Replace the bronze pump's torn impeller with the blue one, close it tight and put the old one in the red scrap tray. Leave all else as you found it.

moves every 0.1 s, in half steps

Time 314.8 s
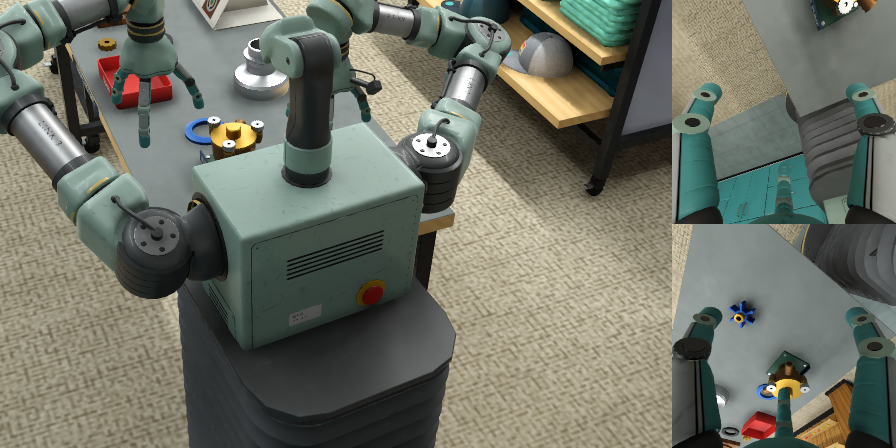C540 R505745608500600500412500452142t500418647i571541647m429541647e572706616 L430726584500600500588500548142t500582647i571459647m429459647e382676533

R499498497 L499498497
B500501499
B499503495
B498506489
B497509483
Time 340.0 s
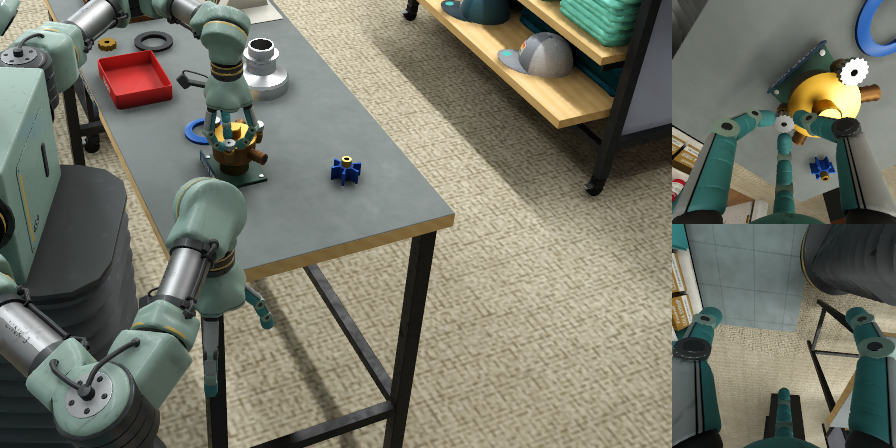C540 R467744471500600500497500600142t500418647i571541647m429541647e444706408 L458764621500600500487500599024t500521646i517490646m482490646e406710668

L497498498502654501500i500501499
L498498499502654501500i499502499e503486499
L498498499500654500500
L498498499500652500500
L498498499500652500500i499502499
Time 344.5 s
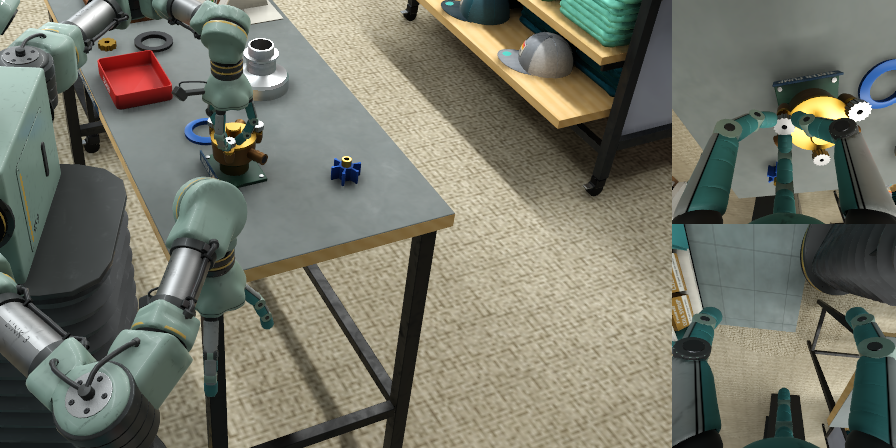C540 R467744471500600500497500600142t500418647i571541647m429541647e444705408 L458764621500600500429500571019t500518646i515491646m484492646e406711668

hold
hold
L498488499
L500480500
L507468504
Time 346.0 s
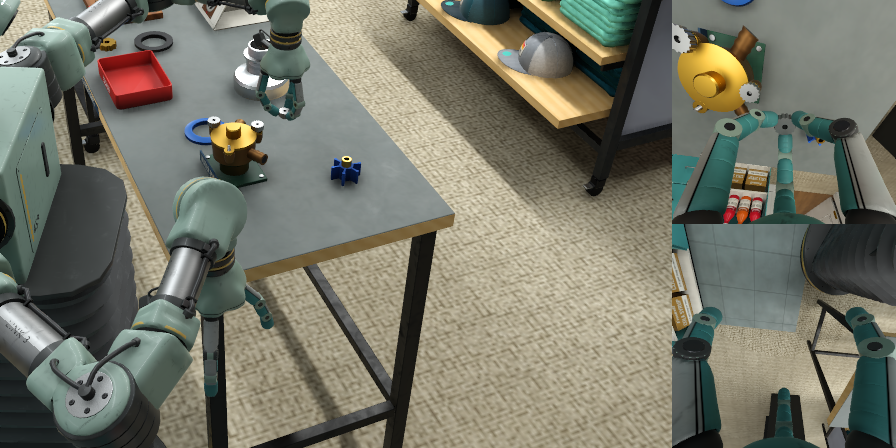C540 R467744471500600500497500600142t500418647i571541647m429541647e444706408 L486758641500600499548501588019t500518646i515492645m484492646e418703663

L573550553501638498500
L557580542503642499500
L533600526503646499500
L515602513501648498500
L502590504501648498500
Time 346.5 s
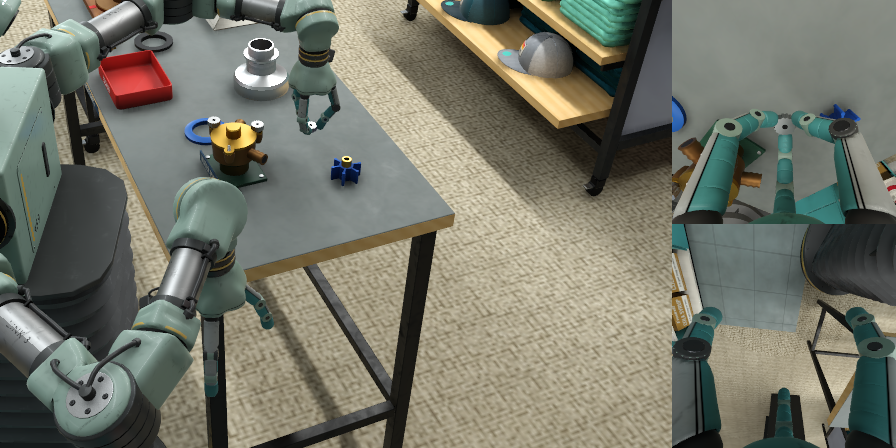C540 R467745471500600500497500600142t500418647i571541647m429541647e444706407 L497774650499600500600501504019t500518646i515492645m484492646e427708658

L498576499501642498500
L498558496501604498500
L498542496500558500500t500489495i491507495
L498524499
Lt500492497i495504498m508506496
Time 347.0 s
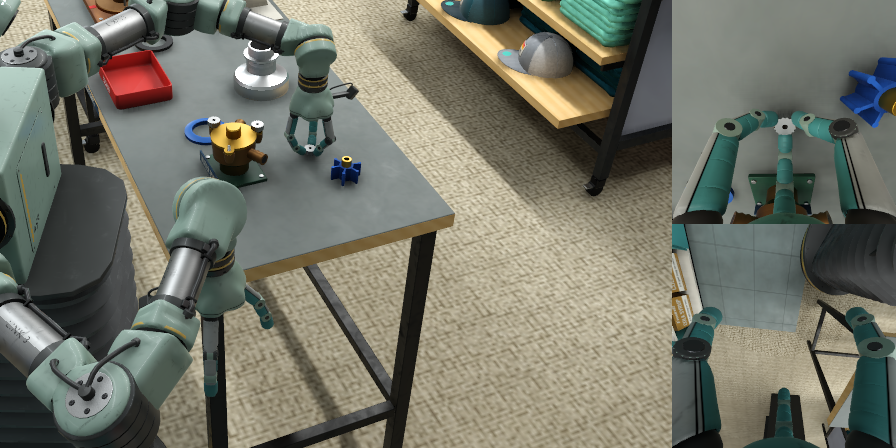C540 R466744471500600500497500600142t500418647i571541647m429541647e444706407 L497787650500600500581500441019t500518646i515493645m484492646e429712657

L498500499
Lt500491496
hold
hold
Lt500495498i497503498m504503498
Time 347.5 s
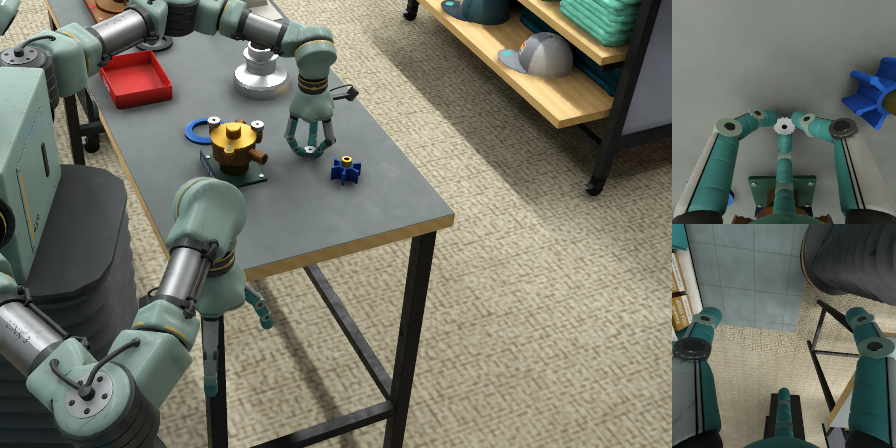C540 R466744471500600500497500600142t500418647i571541647m429541647e444706407 L497788650500600500580500440020t500518646i516492646m484492646e429713657

L498494499t500499500i499500500m500501500
Lt500502500i501499500m499500500
L498492499t500503500i502499500m498499500
L497480498t500504500i504498500m497499500
L497462498500504500500t500504500i504498500m496498500
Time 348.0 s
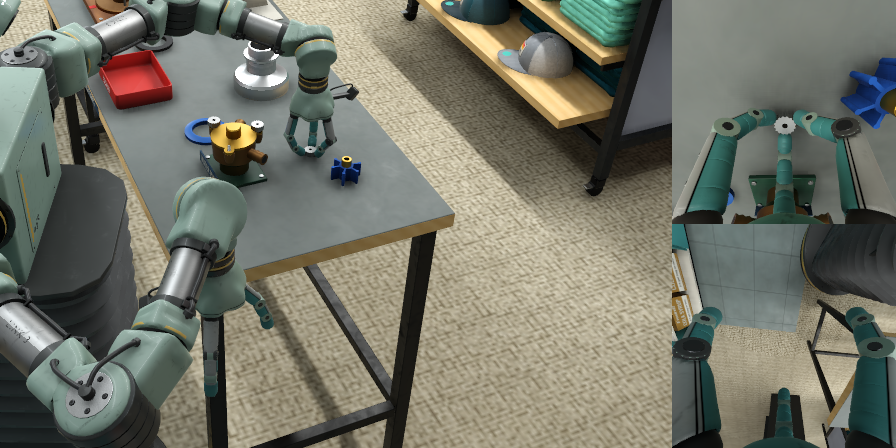C540 R467744471500600500497500600142t500418647i571541647m429541647e444706407 L497787650500600500580500441024t500521647i517491646m482491647e429712657

L497432498500524500500i504497500m497498500
L495406497500548500500i502498500m498498500
L485384494501584498500m499498500
L468376487500612500500
L439394474500630500500
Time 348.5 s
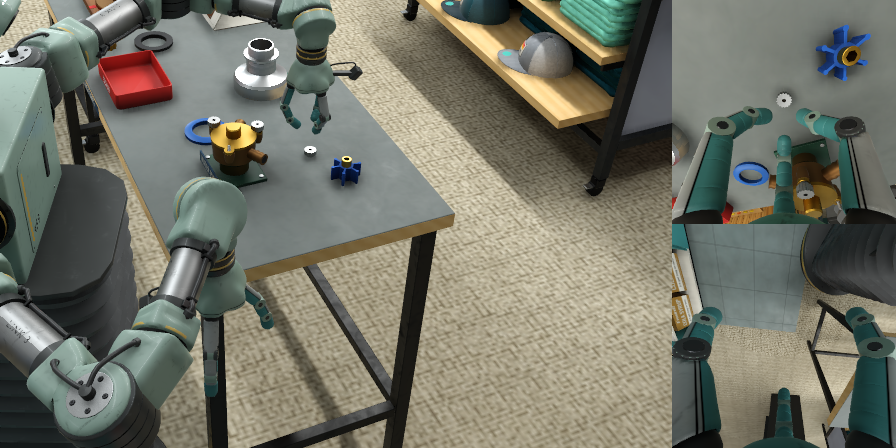C540 R467744471500600500497500600142t500418647i571541647m429541647e444706407 L496771649500600500558500418033t500525647i521488646m479488647e425703659

L411420463502636501500
L392456455502638501500e423474534
L390484455502638501500
L405510460501638503500
L427528470501634503500
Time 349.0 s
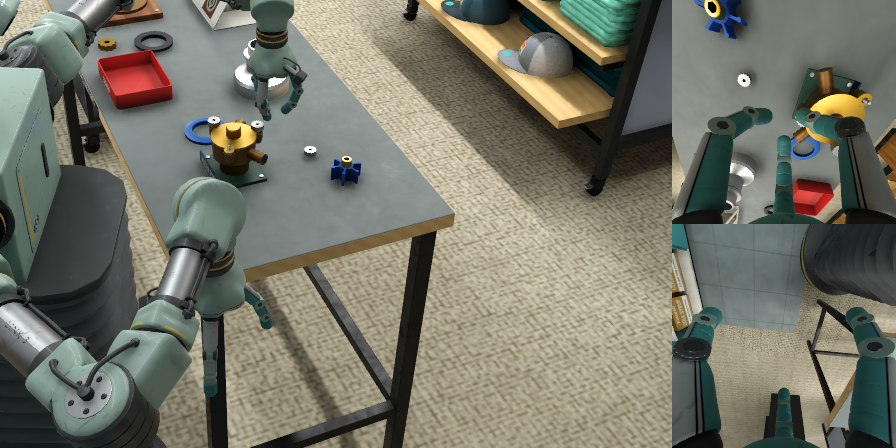C540 R466744471500600500497500600142t500418647i571541647m429541647e444706408 L476759641501600501454501411033t500525647i521488646m478488647e409698666

L458536481499616502500
L480536491499592502500t500495500i496502500m504502500
L491526495499556502500m505503500
L497514498t500495500i496502500
Lt500495500i496502500m505503500
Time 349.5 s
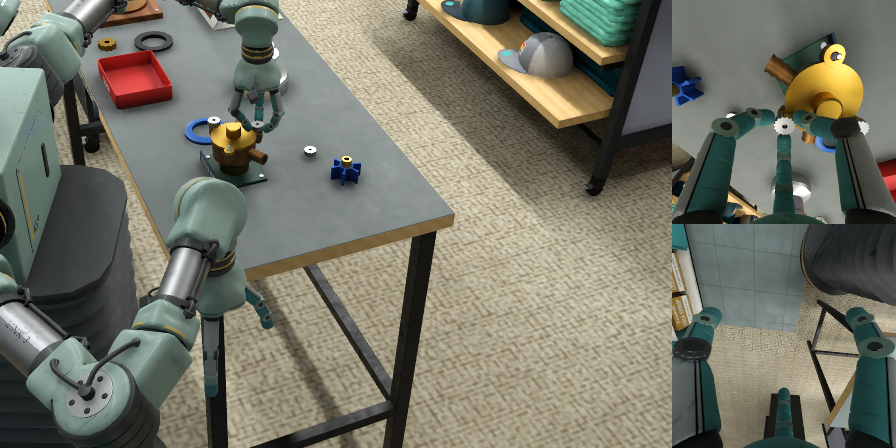C540 R467744471500600500497500600142t500418647i571541647m429541647e444706408 L471766639500600500411500453025t500520647i518490647m482490647e406700667

Lt500499500i496502500m501500500
Li496502500
Lt500496499i497501499m505503498
Lt500491497i492504496m510506495
Lt500489495i490506494m513508493
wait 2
L498496499500452500500t500491496m512507494
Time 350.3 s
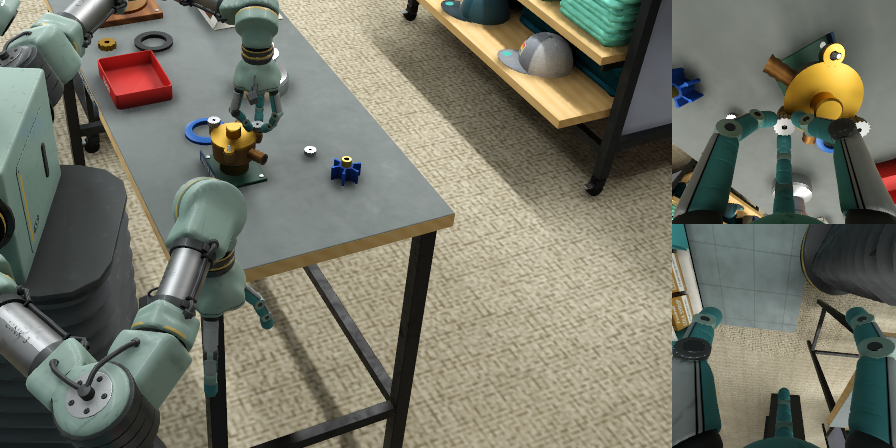C540 R466744471500600500497500600142t500418647i571541647m429541647e444706408 L471766639500600500411500454020t500518647i515491646m484491646e406700667

L498496499500402500500
L498496499500362500500
L498496499500348500500i490504495m510508495e505502499
L499496497501346498500t500490496i488505494m511509494
L499496497501346498500t500488495i486506493m513510493
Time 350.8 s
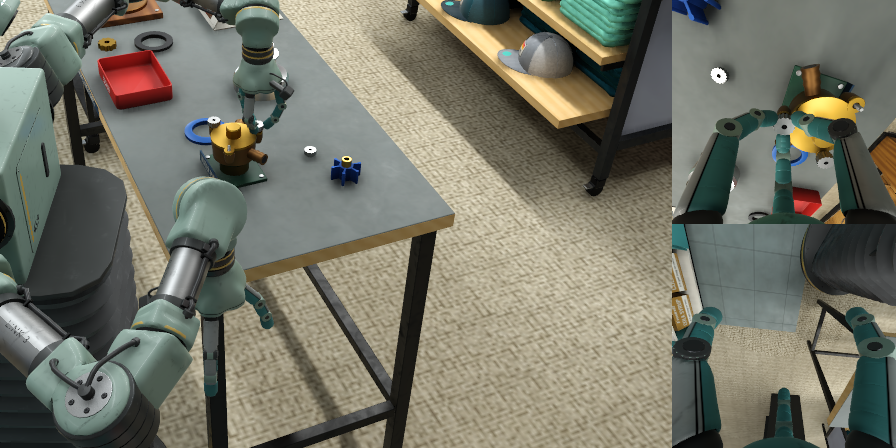C540 R466744471500600500497500600142t500418647i571541647m429541647e444706408 L471766639500600500479500402020t500518647i516492646m484490646e406701667

L498496496499346497500t500487494i485507492m514511492
L498496499498344499500
L498496499498344499500m514512492
L499496497500344500500
L498496496500346500500
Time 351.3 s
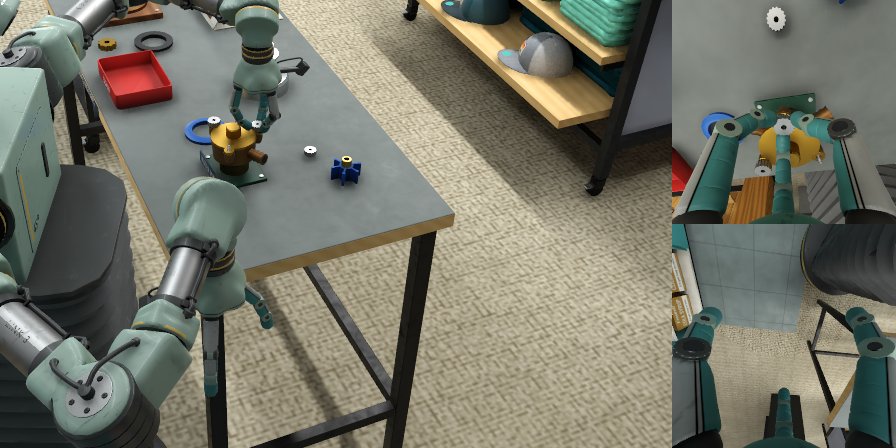C540 R466744471500600500497500600142t500418647i571541647m429541647e444706408 L471766639500600500579500439019t500517646i515492646m485489647e406704668

L498498496500346500500e505504499
L498498496501346498500t500490495i486505493m511511493
L498496496501346498500t500489495i485506492m512512492
L499496497500346500500i484507492m513513492
L499496497498344499500
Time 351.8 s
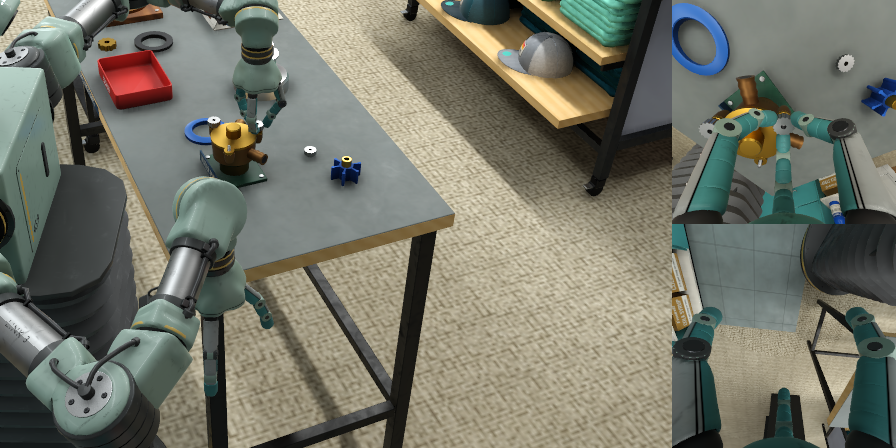C540 R466744471500600500497500600142t500418647i571541647m429541647e444706408 L470766639500600500589500545019t500517646i516492646m485490646e406706668

L499496497498344499500
L499496497500346500500
L499496497500346500500e505506499
L499496497500346500500
L499496497501344498500
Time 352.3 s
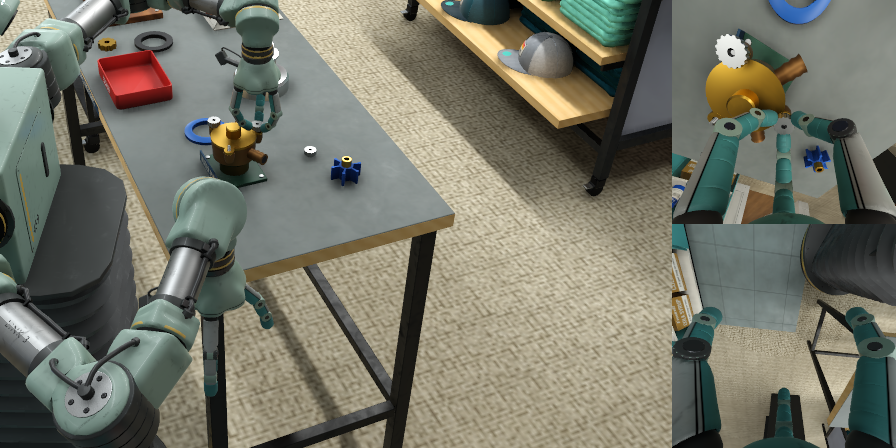C540 R466744471500600500497500600142t500418647i571541647m429541647e444706408 L470765639500600500498500600019t500518647i516492646m485491646e406708668

L499498497501344498500t500488494i483505491m512512492
L499496497498346499500
L499496497498354499500
L498496499498396499500t500487494i485505492m513510492e504502498
L498496499500442500500
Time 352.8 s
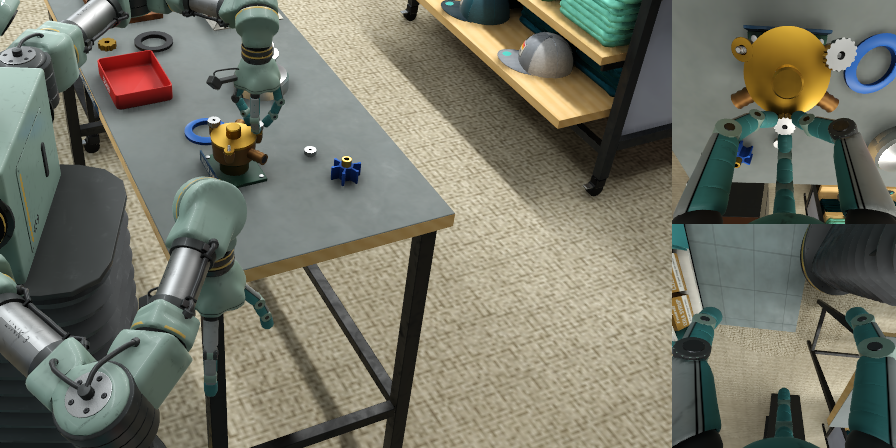C540 R466744471500600500497500600142t500418647i571541647m429541647e444706408 L470766639500600500412500548019t500518647i515492646m484492646e406710668

hold
hold
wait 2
Lt500493498i493503497m507505497
L498494499500510500500t500501500i499500500m501500500
L498492499500550500500t500502500i501499500m499499500
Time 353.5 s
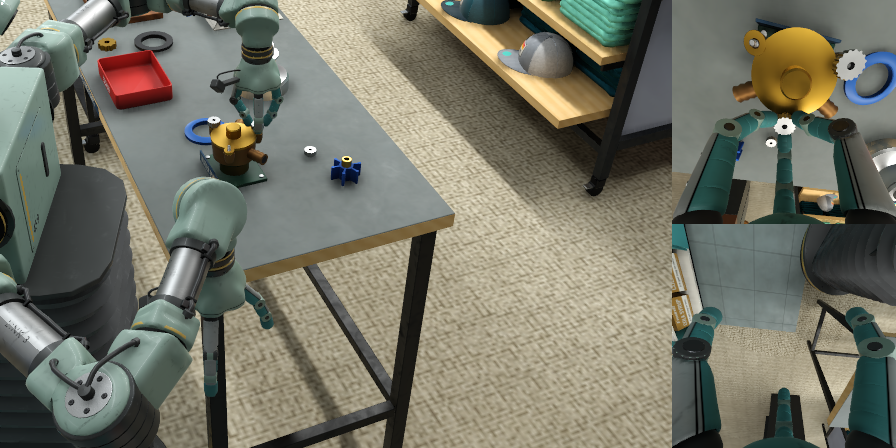C540 R466744471500600500497500600142t500418647i571541647m429541647e444706408 L470765639500600500408500540020t500519647i515492646m484492647e406709668

L498490499500598500500t500503500i502499500m498499500
L498490499501634498500m498499499
L498492499501650498500i501500499
L496496500502654501500
L498498499502654501500i501499500
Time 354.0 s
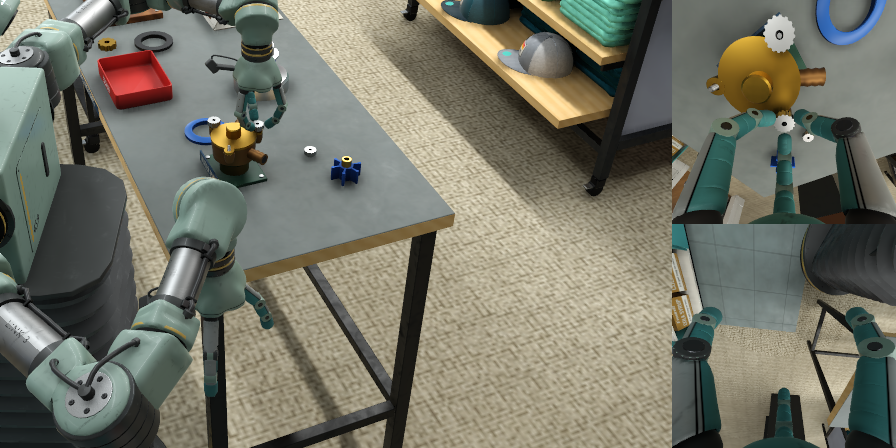C540 R466744471500600500497500600142t500418647i571541647m429541647e444706408 L470764639500600500473500596026t500522647i517490646m481490646e406708668

L498498499502654501500e504484498
L498498499500654500500i501499501m500499500
L497496498500656500500i501499501
L497496498500656500500
L498496499502654501500
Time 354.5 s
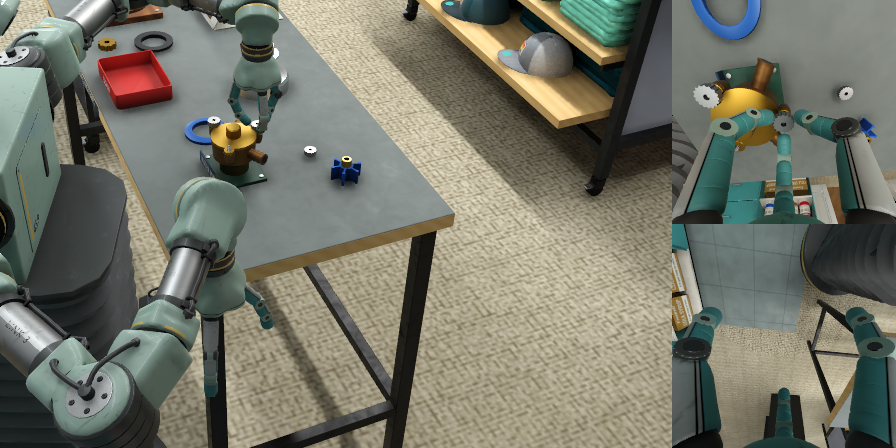C540 R466744471500600500497500600142t500418647i571541647m429541647e444706408 L470764639500600500575500566027t500522647i519489647m481489646e406706668

L498496499503654499500
L499496497501654498500
L497498498500654500500
L498498499500654500500e504486498
L498496499502654501500
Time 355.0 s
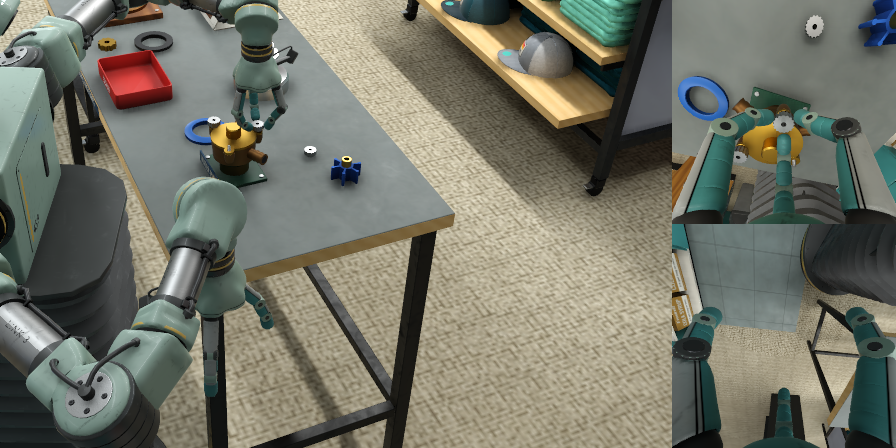C540 R466744471500600500497500600142t500418647i571541647m429541647e444706408 L470765639500600500592500461027t500522647i519489647m481489646e406704668

L498496499502656501500
L498496499500656500500
L498498499500654500500
L498498499500654500500
L498500499500654500500
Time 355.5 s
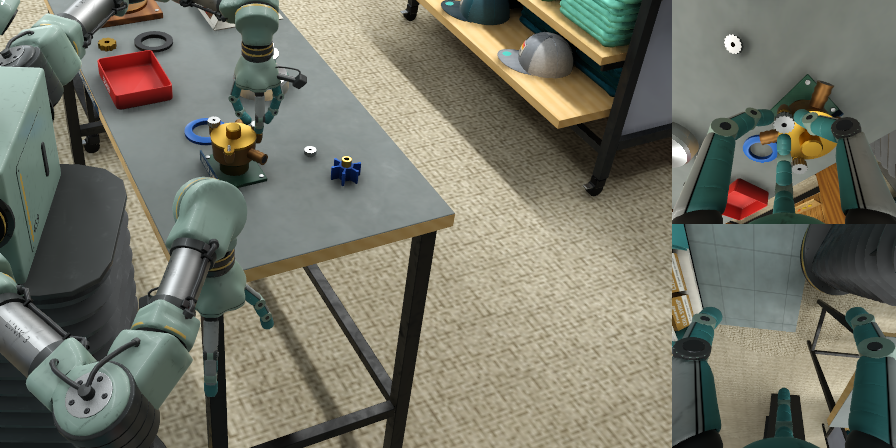C540 R466744471500600500497500600142t500418647i571541647m429541647e444706408 L471764639500600500505500400027t500522647i519489647m481489646e406702668

L497502498502646501500t500495499i496502500m503502500e504488498
L497504498500604500500t500494499i496503500m504502500
L497502498500548500500t500494500i496503500
L498500499500470500500t500499500i499501500m501500500
L500500500500406500500t500496498i494504497m506503497
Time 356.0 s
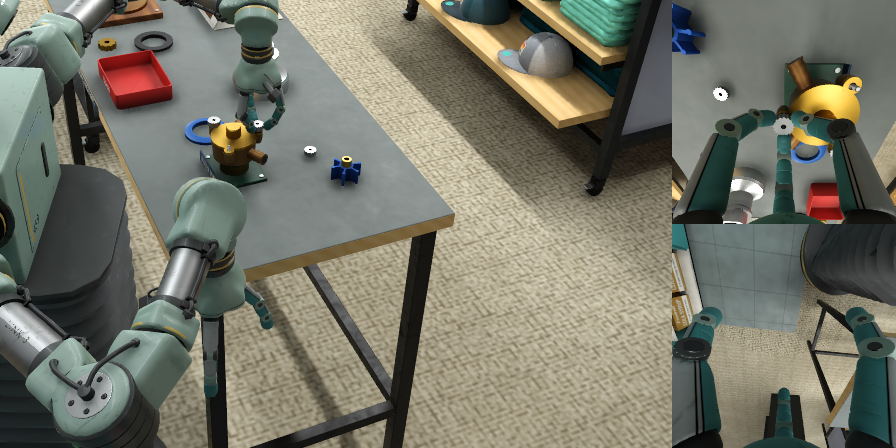C540 R466744471500600500497500600142t500418647i571541647m429541647e444706408 L470765639500600500443500418022t500518647i516490647m482490647e406701668

L500500500500366500500t500492495i488506493m511507494
L498500499500350500500t500489494i485507492m514509492
L498498499501346498500i486505493m512509493
L497496498501346498500e503504499
L497496498499346497500
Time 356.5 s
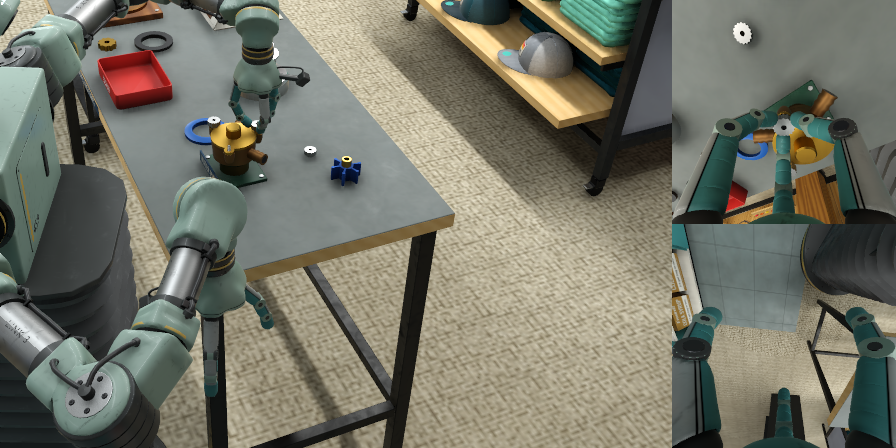C540 R467744471500600500497500600142t500418647i571541647m429541647e444706408 L471766639500600500535500406019t500517646i515492646m484490646e406703668

L497496498498346499500t500491496
L497496498498346499500m511510494
L497496498500344500500
L497496498500344500500
L498496496500344500500
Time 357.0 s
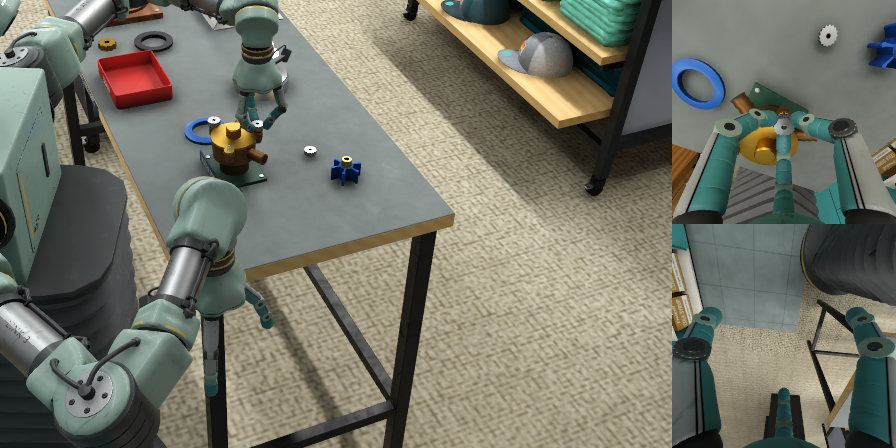C540 R467744471500600500497500600142t500418647i571541647m429541647e444706408 L470766639500600500600500502019t500517646i515492646m484491646e406705668

L499496497498346499500e505504499
L499496497500346500500
L499496497501346498500i486504494
L499496497500346500500
L499496497501346498500
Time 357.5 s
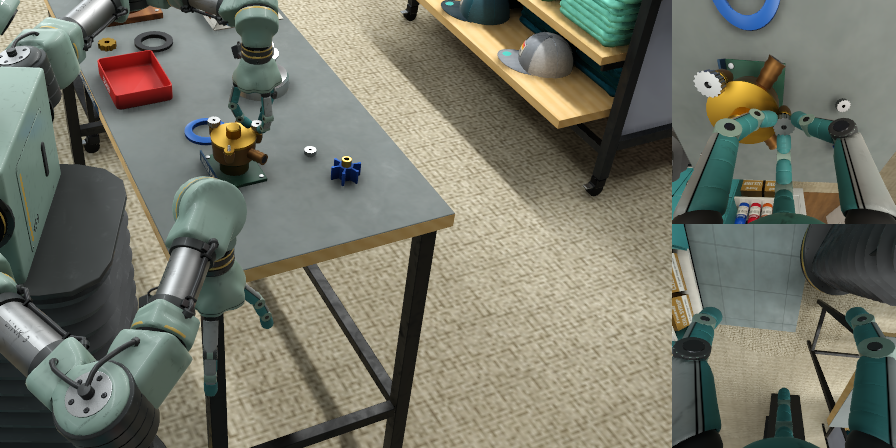C540 R466744471500600500497500600142t500418647i571541647m429541647e444706408 L470765639500600500542500591019t500518646i515492646m484491646e406707668

L499496497498344499500
L499496497499344497500
L499498497498344499500e506504497
L499496497500346500500
L501496498500354500500
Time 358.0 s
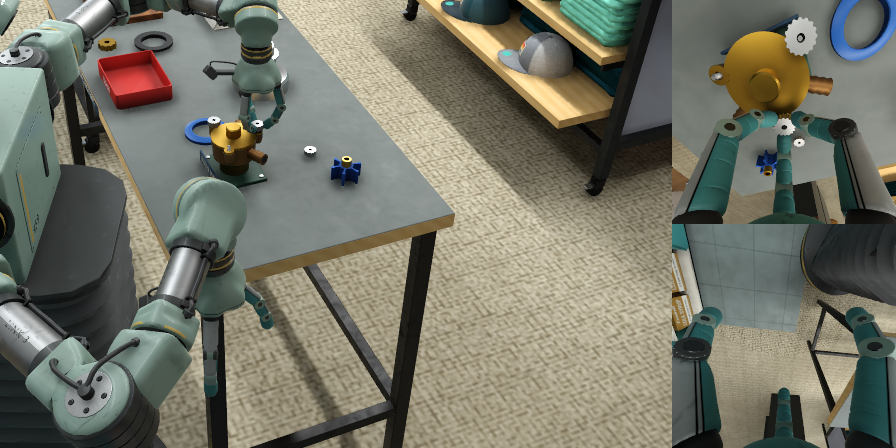C540 R466744471500600500497500600142t500418647i571541647m429541647e444706408 L470765639500600500436500577019t500518646i515492646m484491646e406709668

L500496500500396500500
L500496500501444498500
hold
hold
hold
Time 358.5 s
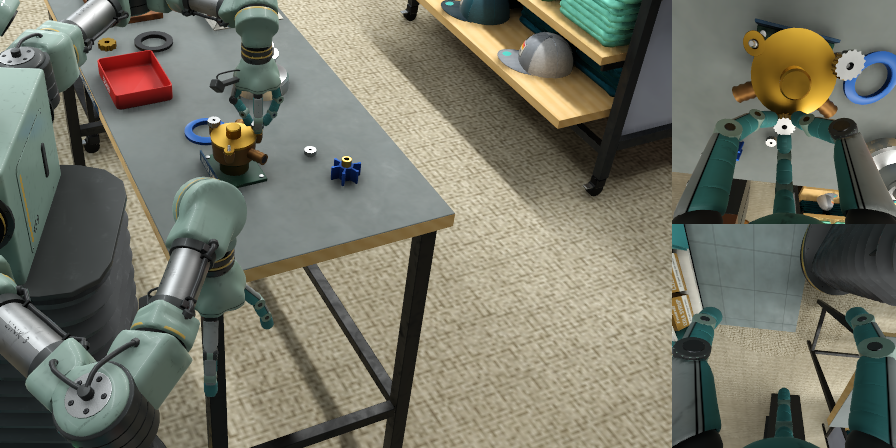C540 R466744471500600500497500600142t500418647i571541647m429541647e444706408 L470765639500600500408500540019t500518646i515492646m484491646e406709668

L500498500500500500500
L500496500t500495498i493502497m506505497
Lt500501500i499500500m501500500
L498494499500528500500t500502500i501499500m499499500
L498492499500576500500t500502500i502499500m498499500
L498490499500620500500
L497492501500644500500
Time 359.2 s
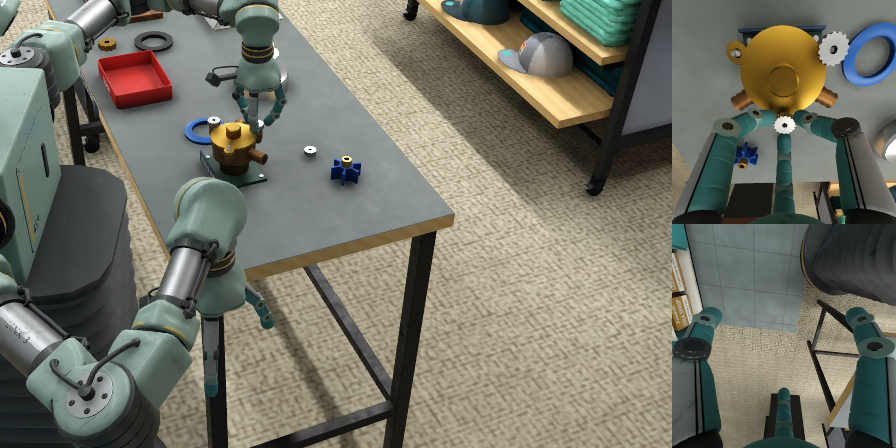C540 R467744471500600500497500600142t500418647i571541647m429541647e444706408 L471765639500600500427500568025t500521647i517491646m482490646e406709668

L497494501500652500500
L498496499500654500500
L497498498500654500500e504486498
L497498498502654501500
L498498499503654499500
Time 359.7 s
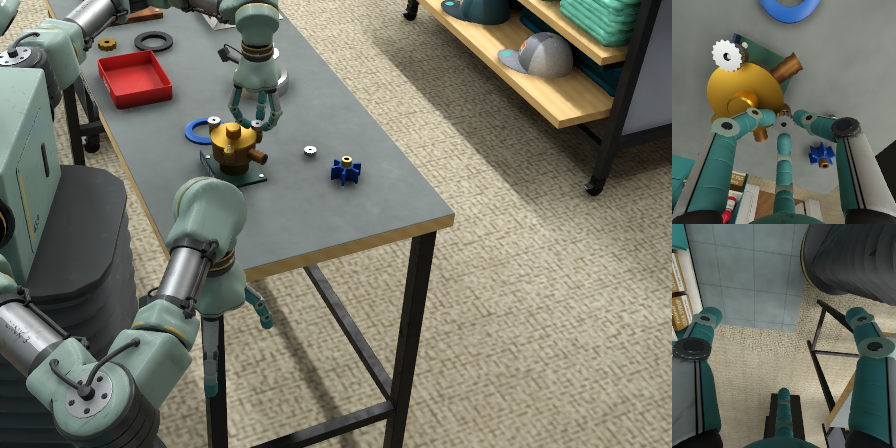C540 R466744471500600500497500600142t500418647i571541647m429541647e444706408 L470764639500600499517501598025t500521646i518490646m482490646e406707668

L498496499501654498500i500499500
L499496497500654500500i501499500
L497496498500654500500
L498498499502656501500t500501500
L498496499500656500500e504486498
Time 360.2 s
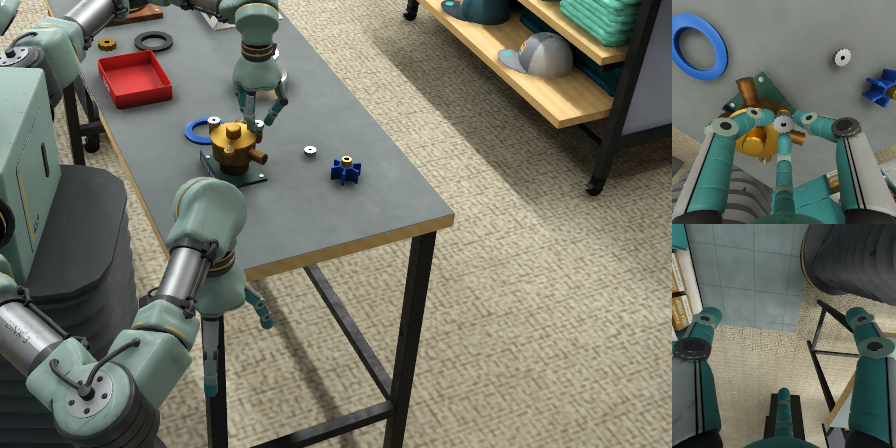C540 R466744471500600500497500600142t500418647i571541647m429541647e444706408 L470764639500600500596500527026t500521646i518490646m482490646e406705668

L498498499502656501500m499499500
L498496499501654498500
L497496498501654498500
L497496498500654500500
L498496499500654500500
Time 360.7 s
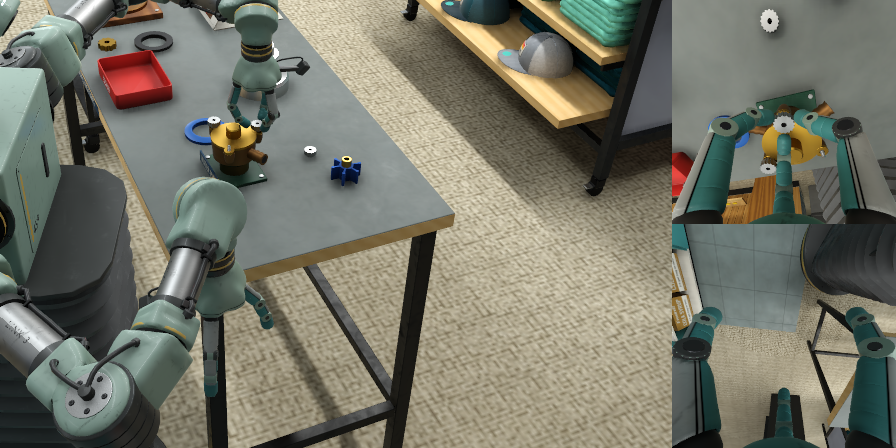C540 R466744471500600500497500600142t500418647i571541647m429541647e444706408 L470764639500600500557500418027t500522646i519490646m481489646e406703668

L498498499502654501500e504484498
L498500499502654501500
L498500499502654501500
L498502499500628500500t500495500i496502500m503502500
L498502499500580500500
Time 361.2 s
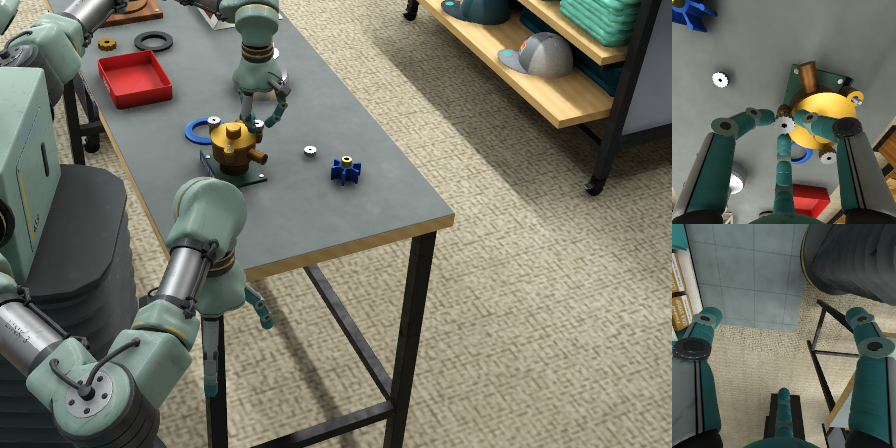C540 R466744471500600500497500600142t500418647i571541647m429541647e444706408 L470765639500600500453500412026t500521646i518490646m481489646e406701667

L498500499500510500500t500495500i496502500
L498500499500436500500t500499500i499500500m500499500
L498500499500382500500t500495498i495503497m505502498
L497500501498356499500t500491496i489506494m510506495
L497498501498348499500t500489494i486508492m513509493
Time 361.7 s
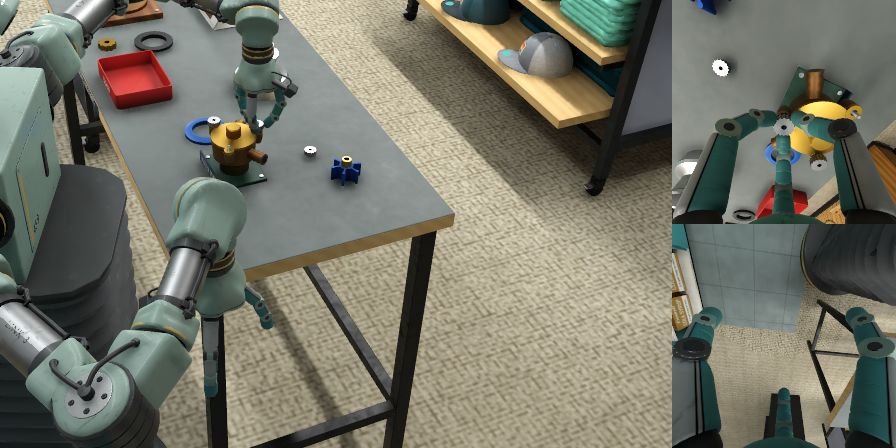C540 R466744471500600500497500600142t500418647i571541647m429541647e444706408 L471765639500600500480500402021t500518647i516491646m483489646e406702668

L497496501500346500500e503502499
L498496499500344500500i487506494
L497496498500344500500m511508494
L497496498501346498500i487505494
L497496498500346500500
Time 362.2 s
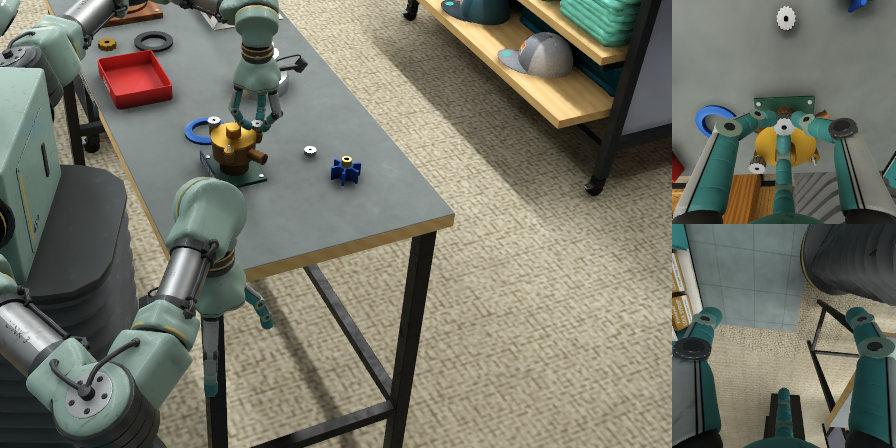C540 R466744471500600500497500600142t500418647i571541647m429541647e444706408 L470765639500600500586500448019t500518646i515492646m484490645e406704668

L499496497500346500500
L499496497500344500500
L499496497500346500500
L499496497500346500500e505504499
L499496497501346498500
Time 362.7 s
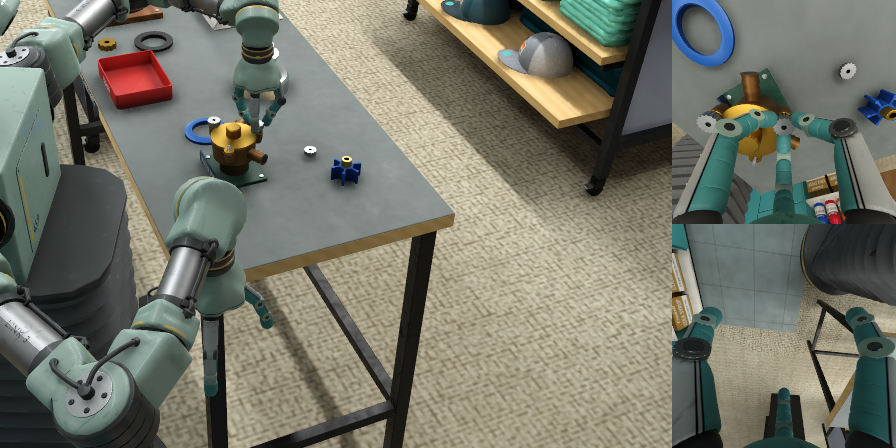C540 R466744471500600500497500600142t500418647i571541647m429541647e444706408 L470765639500600500584500555019t500517646i515492646m484490645e406706668

L499496497501344498500
L499496497501344498500
L499496497498346499500
L499496497498346499500
L498496499498346499500
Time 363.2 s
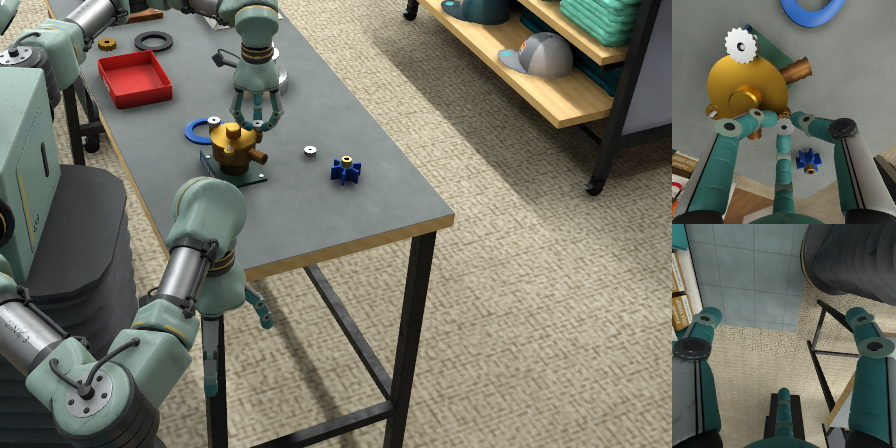C540 R466744471500600500497500600142t500418647i571541647m429541647e444706408 L470765639500600500498500600019t500518646i515492646m485491645e406708668

L498496499500344500500t500490496m510509494e506502497
L498496499500346500500
L501496498500372500500
L500496500501420498500
hold
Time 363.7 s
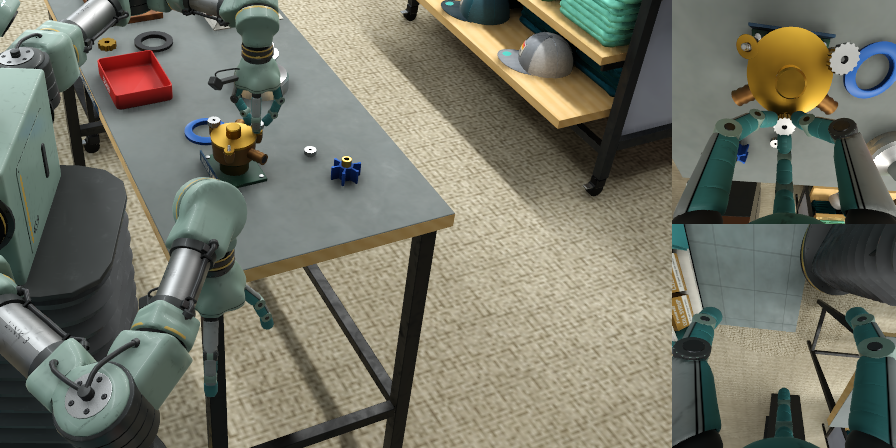C540 R466744471500600500497500600142t500418647i571541647m429541647e444706408 L470765639500600500410500544019t500518646i515492646m484492645e406709668

hold
L498496499500498500500
hold
Lt500492497i490504496m508506496
Lt500497499i497501499m503502499
L498494499500508500500t500501500i501500500m499500500
